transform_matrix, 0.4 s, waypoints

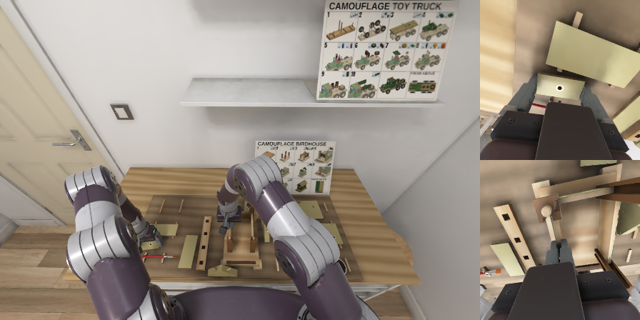R 418 53 98, 0 0 -100, 1 -100 0, 7. L 364 408 20, -1 0 -100, 14 -99 0, 82. Base. Camera 25 4 864, 73 1 -69, 2 -100 0
right matrix: 1.000 0.014 -0.001 0.418 0.014 -1.000 0.001 0.053 -0.001 -0.001 -1.000 0.098; gripper: 0.007
left matrix: 0.990 0.141 -0.011 0.364 0.141 -0.990 -0.002 0.408 -0.012 0.000 -1.000 0.020; gripper: 0.082
base: 0.000 0.000 0.000

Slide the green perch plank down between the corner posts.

right matrix: 1.000 0.017 -0.002 0.418 0.017 -1.000 0.004 0.053 -0.002 -0.004 -1.000 0.076; gripper: 0.022
left matrix: 0.991 0.134 -0.002 0.364 0.134 -0.991 0.004 0.408 -0.001 -0.004 -1.000 0.021; gripper: 0.072
base: 0.001 0.001 0.001
